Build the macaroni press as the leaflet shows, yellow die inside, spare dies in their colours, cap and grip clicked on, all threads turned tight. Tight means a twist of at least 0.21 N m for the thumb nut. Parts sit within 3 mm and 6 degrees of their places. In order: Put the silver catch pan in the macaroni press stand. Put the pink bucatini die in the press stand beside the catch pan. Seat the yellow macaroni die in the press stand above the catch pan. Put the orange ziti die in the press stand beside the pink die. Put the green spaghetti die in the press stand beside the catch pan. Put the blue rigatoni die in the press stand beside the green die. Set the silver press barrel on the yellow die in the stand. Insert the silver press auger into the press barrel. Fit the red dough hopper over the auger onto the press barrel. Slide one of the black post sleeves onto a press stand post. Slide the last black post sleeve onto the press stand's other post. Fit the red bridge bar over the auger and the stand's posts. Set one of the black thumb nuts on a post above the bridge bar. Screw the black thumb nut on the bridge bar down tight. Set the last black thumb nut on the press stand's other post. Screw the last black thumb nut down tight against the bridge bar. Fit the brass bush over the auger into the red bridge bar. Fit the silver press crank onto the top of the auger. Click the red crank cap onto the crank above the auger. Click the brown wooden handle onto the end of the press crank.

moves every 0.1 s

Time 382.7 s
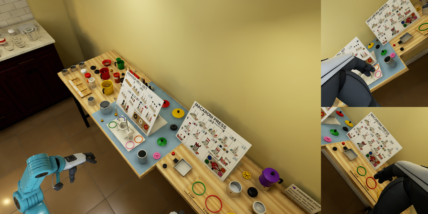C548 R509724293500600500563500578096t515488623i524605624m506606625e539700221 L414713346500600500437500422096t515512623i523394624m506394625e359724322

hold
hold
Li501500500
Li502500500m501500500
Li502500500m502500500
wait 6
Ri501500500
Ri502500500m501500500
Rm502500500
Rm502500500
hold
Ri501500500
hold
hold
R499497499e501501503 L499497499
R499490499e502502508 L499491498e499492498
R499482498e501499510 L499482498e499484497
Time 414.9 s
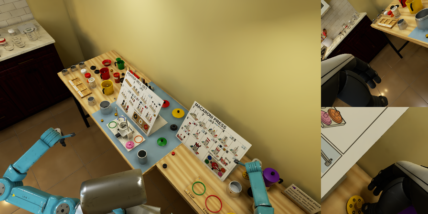C548 R631783377500600500576500564027t515526625i524568626m506568626e598727289 L361746404500600500557500418028t515475625i524431626m506432626e331724331

R499512499
R499519498
R498522498t500503500i500496500m500497500
R499521499t500506500i500494500m500495500
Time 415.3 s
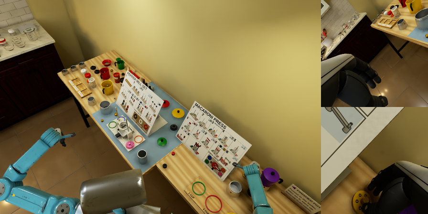C548 R630791376500600500577500564024t515527625i524566626m506566626e598728289 L361746404500600500557500418028t515475625i524431626m506432626e331724331

R499516500i500494500m500495500
R500509500t500505500i500494500m500494500
Rt500505500i500494500m500494500
Rt500505500i500494500m500494500
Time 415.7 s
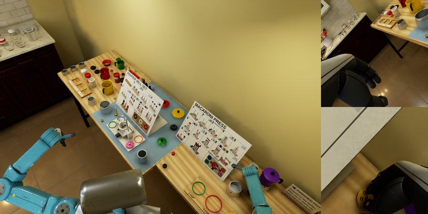C548 R630794376500600500576500564010t515534625i524559626m506559626e598729290 L361746404500600500557500418028t515475625i524431626m506432626e331724331

Rt500505500i500494500m500494500
Rt500500499i500493500m500499500
Rt500503499i499498499m500498499
Rt500508498i499497498m500497498
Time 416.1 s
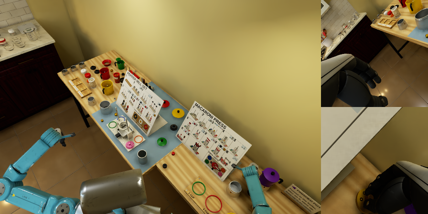C548 R630794376500600500576500564007t515534625i524555626m506557626e598729290 L361746404500600500557500418028t515475625i524431626m506432626e331724331

Rt501512497i499498498m500495498
Rt501509497m500496498
hold
hold
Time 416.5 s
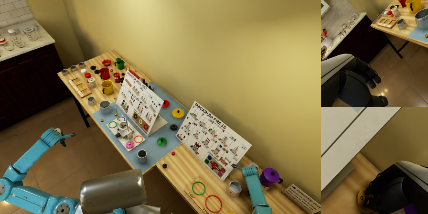C548 R630794376500600500576500564006t516536624i524556626m506557626e598729290 L361746404500600500557500418028t515475625i524431626m506432626e331724331

R500491500i499496499
R499479499500499500500
R497465497500497500500i499496498
R495454494500495500500t500508498m500495498 L500500500
